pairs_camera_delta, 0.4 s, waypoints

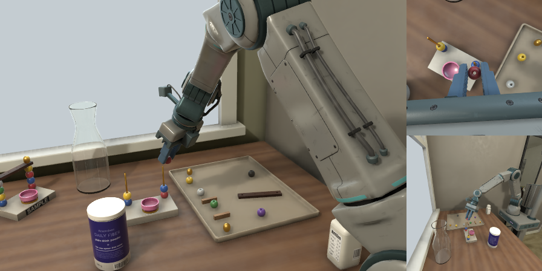R -92 52 965, -39 71 59, 60 -30 75, 20. Base. Camera 541, -2 -93 -36

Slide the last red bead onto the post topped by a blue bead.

position x=-14 y=+7 z=+13 rotation rx=+0.6 ry=+0.3 rz=-0.1 grip=-3 | base forward=+0 left=+0 turn_left=+0.0
